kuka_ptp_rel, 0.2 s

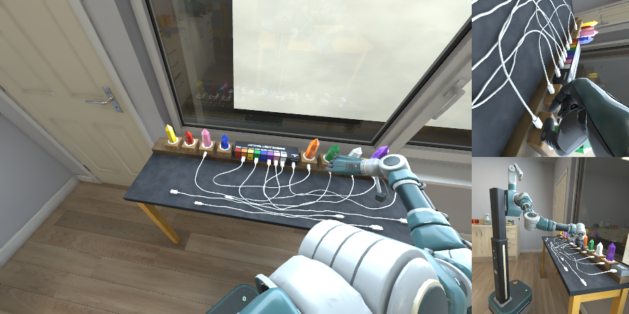R joints -43 44 56 74 106 -61 -123, 247 -672 89, 42 -42 -80, 70 71 0, 2, tips 17 34 107, 18 60 108, 6 43 74, -9 40 66, -21 39 59. Torso joints 775. Base. Head -35 48. Camera 114 -52 695, 55 -38 -74, -57 -82 0

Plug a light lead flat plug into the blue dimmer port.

PTP_REL {A1 -0.11, A2 -0.07, A3 0.13, A4 0.22, A5 -0.06, A6 -0.03, A7 0.16}
GRIP(1.7)
